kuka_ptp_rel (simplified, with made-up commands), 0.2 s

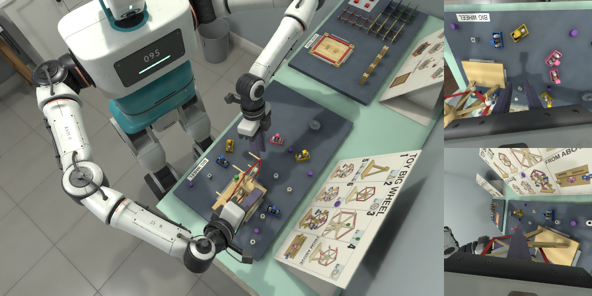R joints 86 16 -99 43 -24 74 -2, 571 28 186, -21 84 -50, 12 -48 -87, 0. L joints 110 40 -119 122 -103 63 -71, 450 145 109, 31 -6 -95, -39 90 -18, 32. Torso joints 360. Base. Camera 744 -178 972, -39 24 -89, 60 80 -5

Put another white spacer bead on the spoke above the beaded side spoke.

R: PTP_REL {A1 -0.02, A2 -0.05, A3 0.00, A4 -0.12, A5 0.01, A6 0.06, A7 -0.03}
R: GRIP(0.3)
L: PTP_REL {A1 -1.60, A2 2.12, A3 2.01, A4 -13.22, A5 18.10, A6 2.94, A7 -20.09}
